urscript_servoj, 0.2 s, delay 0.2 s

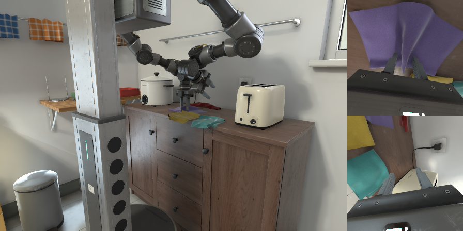R joints 44 31 -101 120 -69 -107 83, 404 -201 958, 81 -8 -58, 57 -5 82, 56. L joints 42 -2 -48 41 -62 -58 92, 519 53 825, 0 0 -100, -9 -100 0, 40. Torso joints 943. Base. Camera -528 -755 1080, 74 64 -23, 65 -76 -1
servoj([0.7671, 0.5370, -1.7668, 2.0920, -1.2127, -1.8613, 1.4484]) # right
rq_move(124) # right
servoj([0.7294, -0.0429, -0.8344, 0.7107, -1.0762, -1.0041, 1.6130]) # left
rq_move(163) # left
set_torso([0.943])
set_base([0.000, 0.000, 0.0000])

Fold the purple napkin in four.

servoj([0.8002, -0.1006, -0.8418, 0.5157, -0.9621, -0.9329, 1.4702]) # left
set_base([0.000, 0.000, 0.0001])
